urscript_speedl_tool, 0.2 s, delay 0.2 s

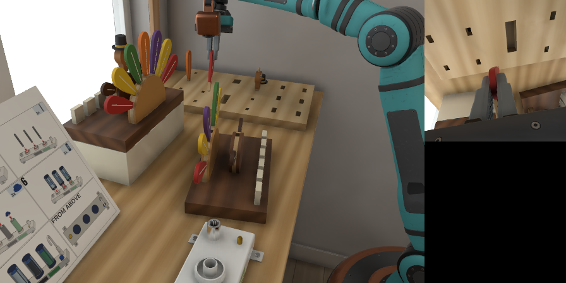R 11 394 1181, -3 95 -32, 97 -4 -22, 7. Base. Camera 554, 1 51 86, 100 -3 0

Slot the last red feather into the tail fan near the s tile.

speedl(in_tool([-0.164, 0.075, 0.158, 0.00, -0.71, -0.09]), a=5)
rq_move(254)
set_base([0.000, 0.000, 0.00])
